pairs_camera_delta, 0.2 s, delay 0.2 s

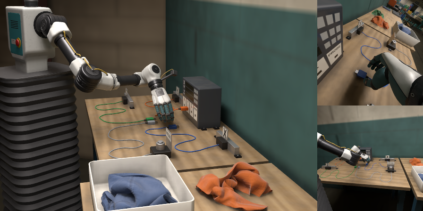R 48 52 1930, 23 92 32, 21 27 -94, 37, tips 15 21 124, 21 73 125, 4 73 125, -13 73 122, -28 75 110. Base. Camera 641, -1 -96 -28

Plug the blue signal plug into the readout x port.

position x=+15 y=+25 z=+10 rotation rx=-0.4 ry=+0.9 rz=+0.5 grip=-1 thumb thumb_x=+0 thumb_y=+0 thumb_z=+0 index index_x=+0 index_y=+0 index_z=+0 middle middle_x=+0 middle_y=+0 middle_z=+0 ring ring_x=+0 ring_y=+0 ring_z=+0 little little_x=+0 little_y=+0 little_z=+0
